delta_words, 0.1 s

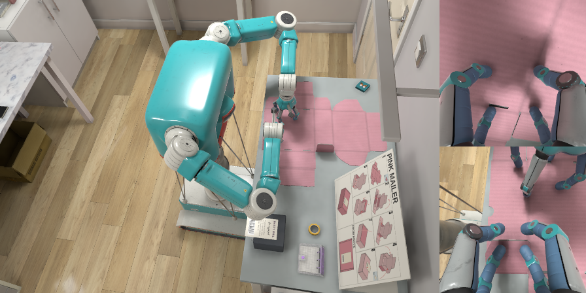R 71 1307 861, 5 84 54, 64 39 -66, 34, tips 0 -24 123, 24 0 123, 0 24 123, -24 0 123. L 135 1345 983, 0 100 0, -61 0 -79, 77, tips 0 45 124, 45 0 123, 0 -45 123, -45 0 123. Base. Camera 2160, -11 85 52, 99 12 0

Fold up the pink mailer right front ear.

R right 1 down 14 away 8 tipaway 0 open 1t500500500i500500500m500500500r501500500 L left 1 down 12 tipnear 1 close 2t500500500i499500500m500502500r501500501 B500500500
